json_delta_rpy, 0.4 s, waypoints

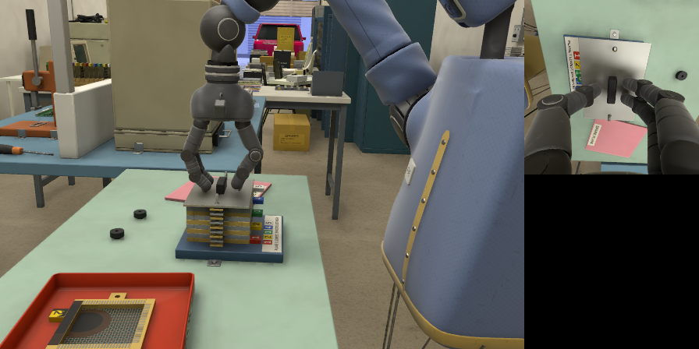R 522 13 123, 0 0 -100, 100 -2 0, 33, tips 0 -29 176, 15 27 178, -15 27 178. Base. Camera 455 829 379, -1 -96 -29, -100 0 3

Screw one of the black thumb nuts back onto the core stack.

{"arm": {"position": {"x": 4.5, "y": 0.2, "z": 32.6}, "grip": 0.26, "thumb": {"thumb_x": 0.0, "thumb_y": -3.0, "thumb_z": 0.0}, "index": {"index_x": 0.0, "index_y": 3.0, "index_z": 0.0}, "middle": {"middle_x": 0.0, "middle_y": 3.0, "middle_z": 0.0}}, "base": {"forward": 0.1, "left": 0.8, "turn_left": 0.1}}
